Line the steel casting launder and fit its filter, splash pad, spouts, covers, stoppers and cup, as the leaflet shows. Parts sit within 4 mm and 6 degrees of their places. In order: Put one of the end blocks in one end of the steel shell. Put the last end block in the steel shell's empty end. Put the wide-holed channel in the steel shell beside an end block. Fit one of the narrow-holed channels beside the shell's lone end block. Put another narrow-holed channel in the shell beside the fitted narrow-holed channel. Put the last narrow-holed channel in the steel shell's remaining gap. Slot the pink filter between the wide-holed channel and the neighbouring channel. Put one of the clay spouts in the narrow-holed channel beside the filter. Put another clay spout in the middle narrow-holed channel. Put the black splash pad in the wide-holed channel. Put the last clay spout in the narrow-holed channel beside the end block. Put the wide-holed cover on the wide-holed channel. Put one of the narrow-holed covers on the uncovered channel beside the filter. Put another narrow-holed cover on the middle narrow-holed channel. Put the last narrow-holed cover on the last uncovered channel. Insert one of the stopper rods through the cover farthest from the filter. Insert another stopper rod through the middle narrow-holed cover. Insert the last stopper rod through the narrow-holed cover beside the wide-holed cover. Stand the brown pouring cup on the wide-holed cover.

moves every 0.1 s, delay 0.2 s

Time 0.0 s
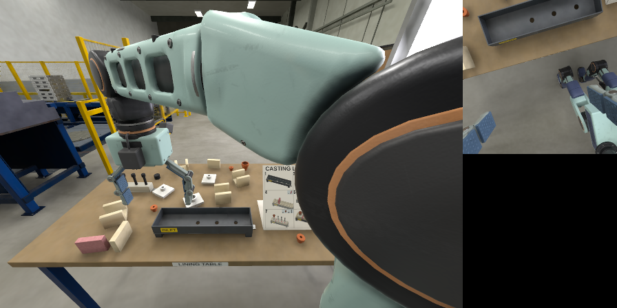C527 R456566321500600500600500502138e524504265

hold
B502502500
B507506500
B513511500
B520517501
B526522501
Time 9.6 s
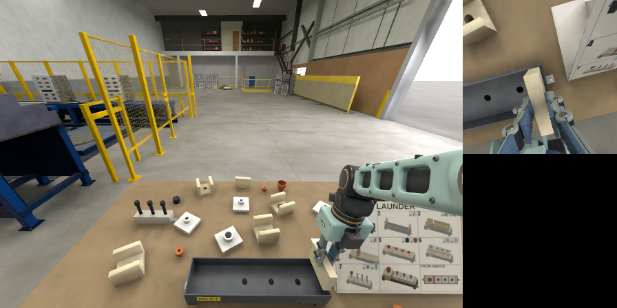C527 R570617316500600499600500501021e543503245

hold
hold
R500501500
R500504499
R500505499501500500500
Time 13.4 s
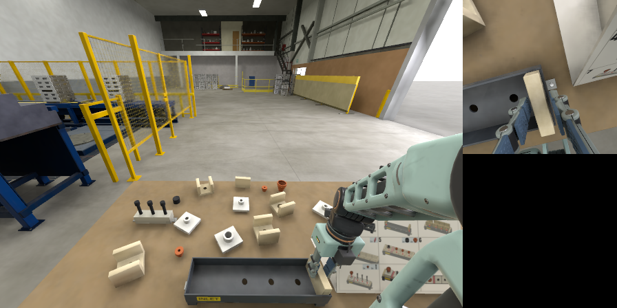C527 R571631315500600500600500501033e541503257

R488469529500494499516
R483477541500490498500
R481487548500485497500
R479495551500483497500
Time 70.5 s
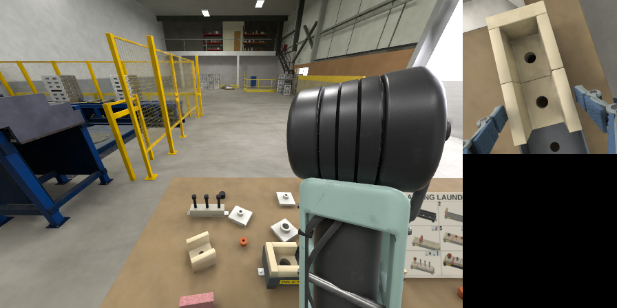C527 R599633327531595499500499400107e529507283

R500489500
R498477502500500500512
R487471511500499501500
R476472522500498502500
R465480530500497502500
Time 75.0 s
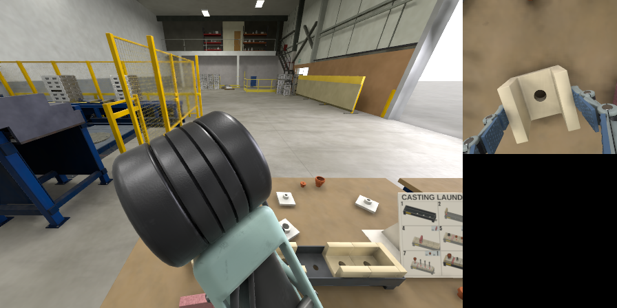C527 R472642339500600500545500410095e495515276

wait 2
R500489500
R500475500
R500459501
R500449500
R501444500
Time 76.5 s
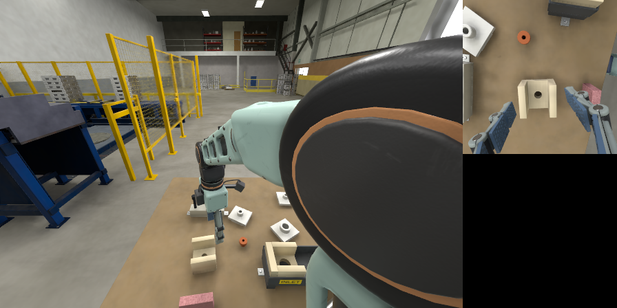C527 R487611337499600500540501409083e523504265

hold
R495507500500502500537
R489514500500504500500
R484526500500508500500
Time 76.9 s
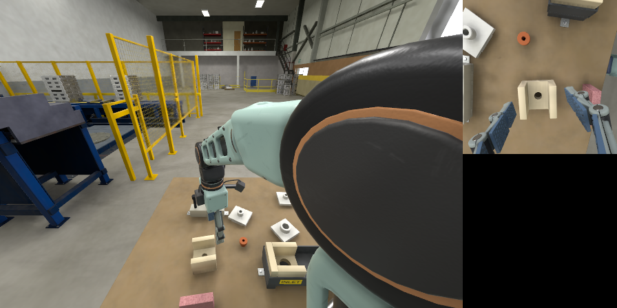C527 R487611337500600500540500408082e523504265

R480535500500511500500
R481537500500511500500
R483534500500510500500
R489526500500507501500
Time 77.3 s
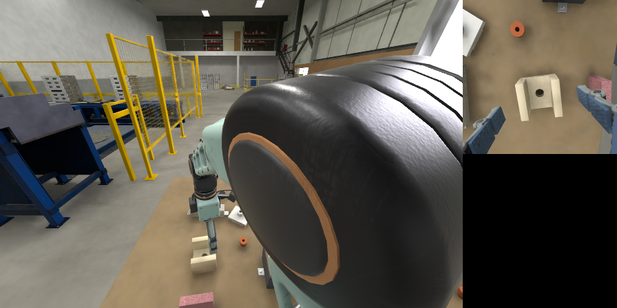C527 R481621337500600500530500404119e513507268

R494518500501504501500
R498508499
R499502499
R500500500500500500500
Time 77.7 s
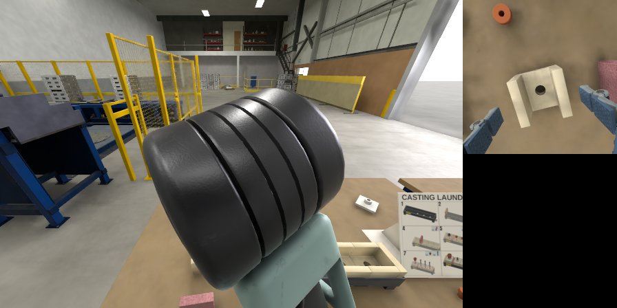C527 R476633337500600500519500402120e503510271

hold
R499501501
R499509500
R499517500500500500488
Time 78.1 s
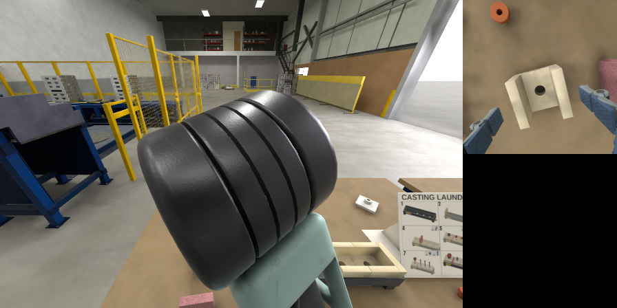C527 R476634337500600500518500402119e502511272

R500520500
R500517500
R500510499
R500503500
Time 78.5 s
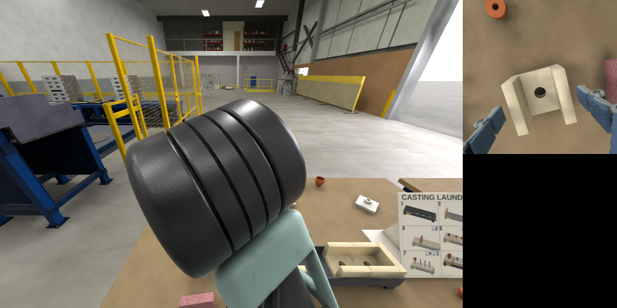C527 R476639337500600500518500402108e499513274

hold
R500500500500500501475
hold
hold
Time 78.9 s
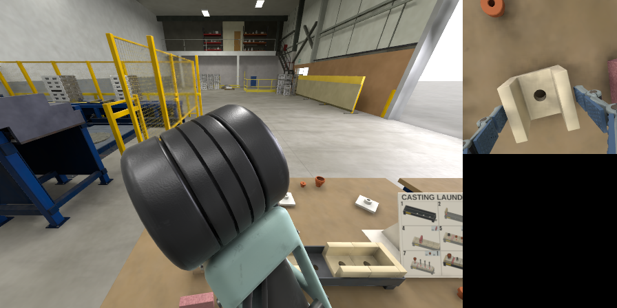C527 R476642337500600500518500402108e498513275

hold
hold
hold
hold
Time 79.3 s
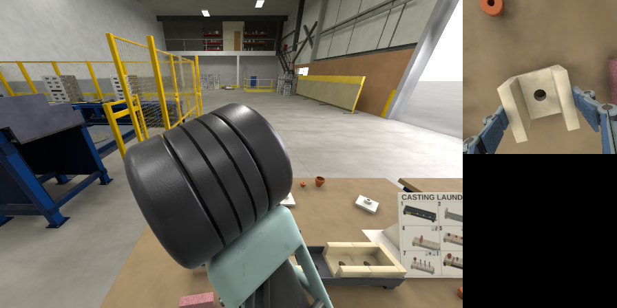C527 R476642337499600500518500402095e498513275

hold
R500488500
R500475500
R500459501500501500500
R502448500
R507446499
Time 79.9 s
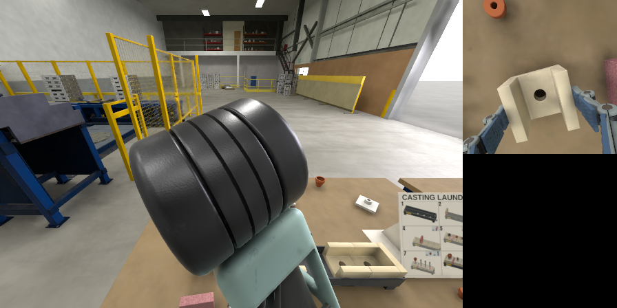C527 R476637336500600500518500402095e501512273

R516450498
R531465496500501500500
R545479495500503500500
R552490493499503501500
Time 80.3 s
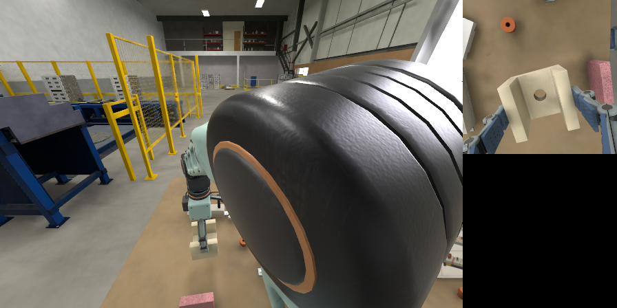C527 R479616336500600500518500402095e515506266

R554496493499503500500
R554499494500503500500
R553499494500503500500e541501489
R554498493e540503488
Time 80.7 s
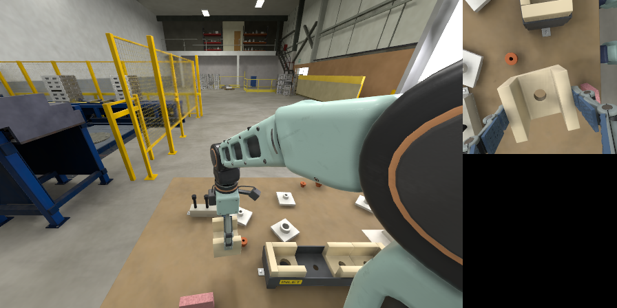C527 R500611334499600500514500401095e535503262

R553499493499502499500e536505487
R553499493500503499500e532506485
R553499494500503500500e528506483
R553498494500503500500e523507483
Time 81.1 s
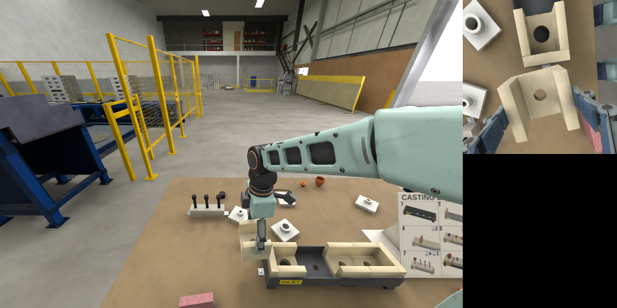C527 R523611331499600500510500401095e552504256

R553498494500503500500e520507484
R553498493500503499500e517507485
R553499494500503499500e514506487
R552502494e511505491
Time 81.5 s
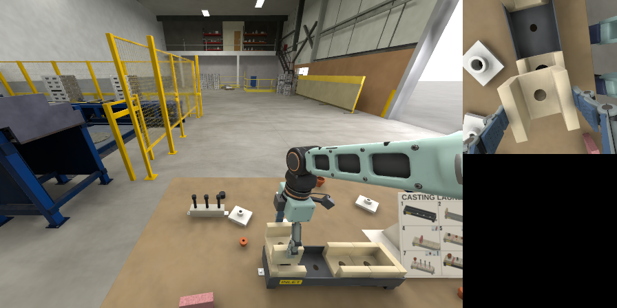C527 R543611329498600500506500400095e563507249

R549507494500502500500e509504496
R538513496500502499500e506503501
R525516498
R512515500
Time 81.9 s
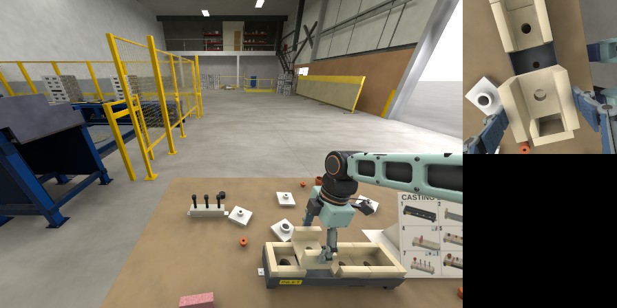C527 R569613326498600500502500400095e569510245

R504511500
R501505500
hold
hold
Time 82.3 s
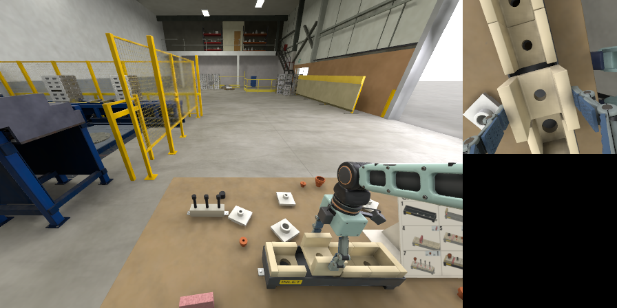C527 R576620326499600500501500400095e570510247

hold
R500499501
R502500501
R503501501
R503501501501500500500
